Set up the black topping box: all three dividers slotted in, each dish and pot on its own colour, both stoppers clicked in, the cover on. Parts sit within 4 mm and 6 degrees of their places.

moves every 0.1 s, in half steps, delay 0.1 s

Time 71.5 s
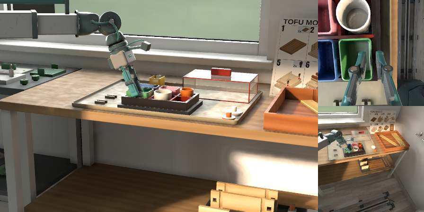C515 R481601662537592486464500407018e436548663

R501448514
R505438530500500500506
R511444553
R518458581
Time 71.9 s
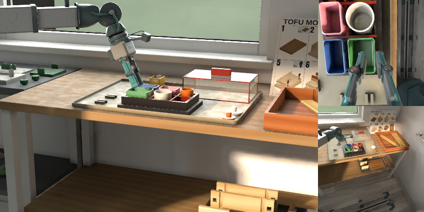C515 R482591667537592486464500407024e437541667

R523476610500500498500
R527492634
R531502648
R531510654498500498500
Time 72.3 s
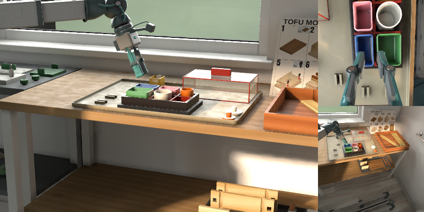C515 R486590685538591485464500407024e441539684

R532516656
R531522654
R531528648500500498500
R527528632
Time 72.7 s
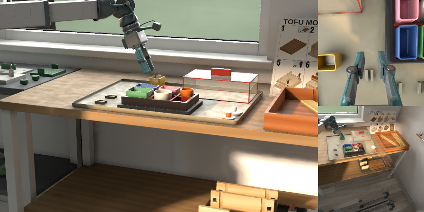C515 R492593713539591484464499407024e447542707

R521526610
R516520583
R511514551
R507510529
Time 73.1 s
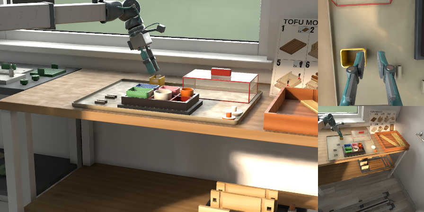C515 R494596725539591484464499407024e451545721

hold
hold
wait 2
R500506500
R500516500
